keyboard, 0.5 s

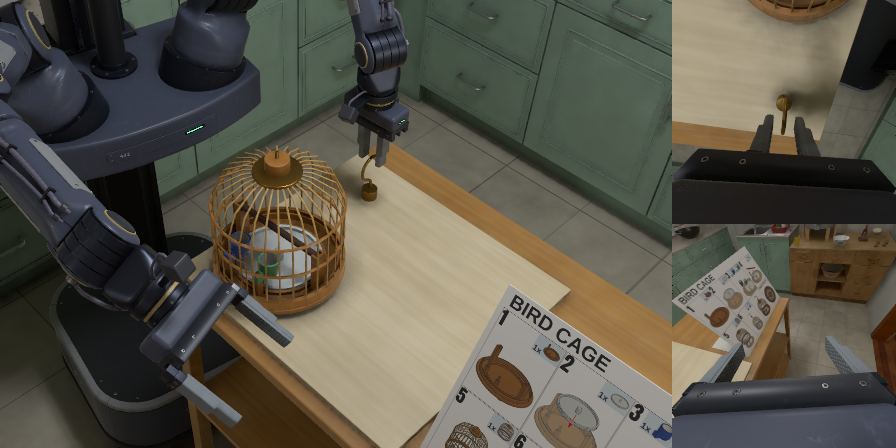R -65 802 562, 78 50 -38, -43 0 -90, 110. L 97 1001 1183, 0 100 0, -75 0 66, 28. Base. Camera 1115, 2 71 71, 100 -3 0

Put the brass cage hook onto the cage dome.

L> f2 x28
